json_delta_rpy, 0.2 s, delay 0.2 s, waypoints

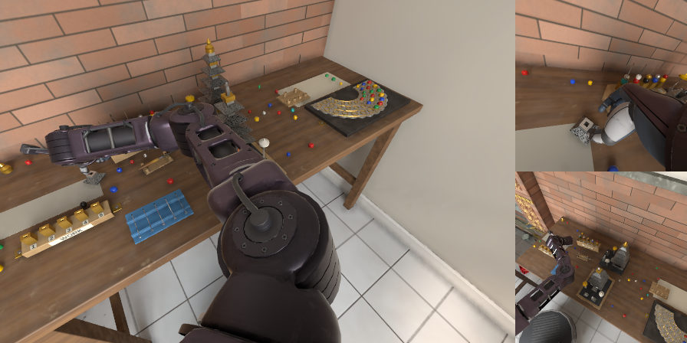R 630 -377 859, 41 11 -91, 27 -96 0, 21, tips 13 16 104, 13 62 105, 5 37 62, -8 34 55, -18 33 50. Base. Head -75 49. Camera 72 -78 1329, 17 -64 -75, -97 -26 0

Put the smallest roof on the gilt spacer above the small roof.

{"arm": {"position": {"x": -1.9, "y": -0.5, "z": -2.0}, "rotation": {"roll": -0.2, "pitch": 0.1, "yaw": -0.2}, "thumb": {"thumb_x": 0.0, "thumb_y": -0.2, "thumb_z": 0.5}, "index": {"index_x": -0.1, "index_y": 0.6, "index_z": -0.4}, "middle": {"middle_x": 0.0, "middle_y": 0.1, "middle_z": 0.6}, "ring": {"ring_x": 0.0, "ring_y": 0.1, "ring_z": -0.5}, "little": {"little_x": 0.3, "little_y": -0.5, "little_z": 0.0}}, "base": {"forward": 0.1, "left": -0.1, "turn_left": 0.0}}
